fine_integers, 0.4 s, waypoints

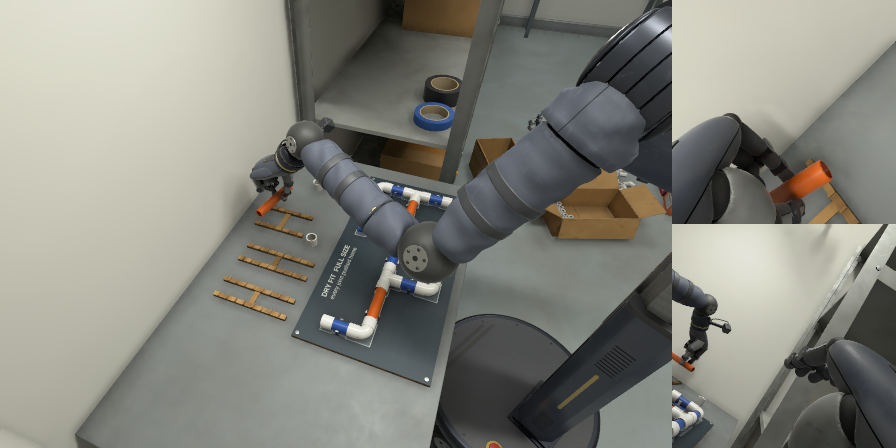R 259 -102 152, 61 61 -50, 36 35 86, 96, tips 15 -12 123, 21 106 124, 4 106 125, -13 107 122, -28 104 102. L 587 417 79, 0 1 -100, -94 -33 0, 6, tips 15 -31 124, 16 -60 126, 7 -44 64, -10 -41 57, -22 -41 51. Camera -36 718 700, 54 -41 -73, -61 -79 -1
25873,-10204,15153,9356,22464,12926,9600,1495,-1206,12306,2111,10571,12422,396,10638,12530,-1253,10675,12161,-2814,10439,10221,58680,41688,7858,-25575,18067,151,623,1511,-3081,12418,1629,-6004,12581,672,-4404,6383,-997,-4120,5670,-2154,-4089,5141

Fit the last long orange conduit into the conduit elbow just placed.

25866,-10162,15094,9362,22455,12909,9600,1492,-1200,12307,2112,10562,12425,393,10631,12533,-1256,10666,12164,-2816,10434,10224,52108,38245,8551,-19549,24119,489,0,1657,-4698,11882,1863,-4288,11918,671,-4506,6299,-1011,-4231,5615,-2151,-4185,5050
